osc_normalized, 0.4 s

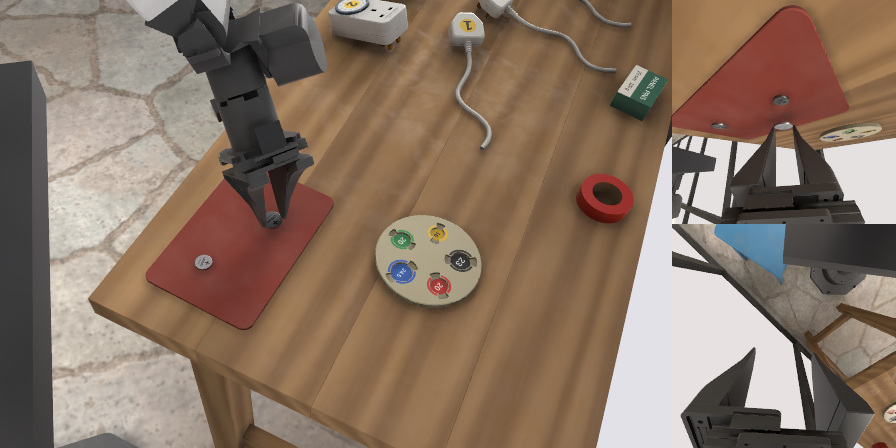R 288 -418 959, 2 0 -100, -1 100 0, 75. L 419 144 828, 17 -63 -76, 96 26 0, 23. Camera 337 -310 1447, 20 55 -81, 96 -26 6

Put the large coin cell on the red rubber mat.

[0.000, 0.000, 0.000, 0.000, 0.000, 0.000, -1.00, 0.005, -0.003, -0.072, -0.009, 0.000, 0.007, 0.45]
